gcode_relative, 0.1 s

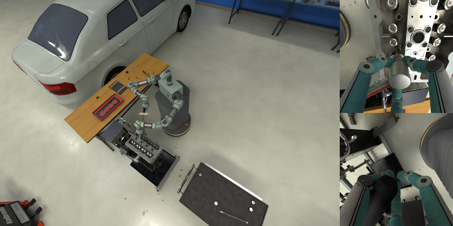R 390 -115 880, 19 -5 -98, -73 67 -17, 7, tips 0 -14 148, 9 5 147, -9 5 146. L 648 195 961, 18 3 -98, 67 73 15, 15, tips 0 21 146, 11 -6 145, -13 -5 145. Base. Camera 649 962 2515, -25 -43 -87, -78 62 -9

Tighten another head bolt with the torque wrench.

T1 G91 G1 X-10.9 Y11.4 Z-0.9 A0.2 B0.0 C-2.4 S0.0
T2 G91 G1 X-0.1 Y0.4 Z0.2 A0.6 B0.1 C-2.4 S25.8
